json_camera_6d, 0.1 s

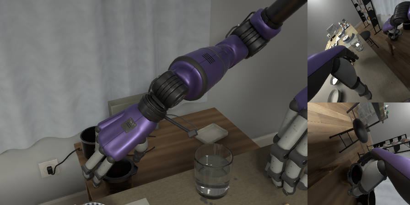R -122 215 1139, -22 62 76, -80 34 -50, 138, tips 27 1 218, 41 166 220, 11 165 219, -17 70 114, -37 68 103. L 340 120 738, 4 87 50, 93 -22 31, 168, tips 26 19 216, 37 -182 218, 7 -183 219, -22 -184 213, -49 -181 180. Camera 843, -4 -87 -49
{"right": {"position": [-0.122, 0.215, 1.139], "rotation": [0.565, 0.711, -0.418, -0.796, 0.337, -0.503], "gripper": 0.138, "thumb": [0.027, 0.001, 0.218], "index": [0.041, 0.166, 0.220], "middle": [0.011, 0.165, 0.219], "ring": [-0.017, 0.070, 0.114], "little": [-0.037, 0.068, 0.103]}, "left": {"position": [0.340, 0.120, 0.738], "rotation": [-0.376, -0.446, 0.812, 0.925, -0.224, 0.306], "gripper": 0.168, "thumb": [0.026, 0.019, 0.216], "index": [0.037, -0.182, 0.218], "middle": [0.007, -0.183, 0.219], "ring": [-0.022, -0.184, 0.213], "little": [-0.049, -0.181, 0.180]}}

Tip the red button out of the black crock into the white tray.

{"right": {"position": [-0.122, 0.219, 1.140], "rotation": [0.565, 0.712, -0.418, -0.795, 0.333, -0.508], "gripper": 0.140, "thumb": [0.027, -0.002, 0.218], "index": [0.041, 0.166, 0.220], "middle": [0.011, 0.164, 0.219], "ring": [-0.018, 0.070, 0.115], "little": [-0.037, 0.068, 0.104]}, "left": {"position": [0.340, 0.120, 0.738], "rotation": [-0.376, -0.446, 0.812, 0.925, -0.223, 0.306], "gripper": 0.168, "thumb": [0.026, 0.019, 0.216], "index": [0.037, -0.182, 0.218], "middle": [0.007, -0.183, 0.219], "ring": [-0.022, -0.184, 0.213], "little": [-0.049, -0.181, 0.180]}}
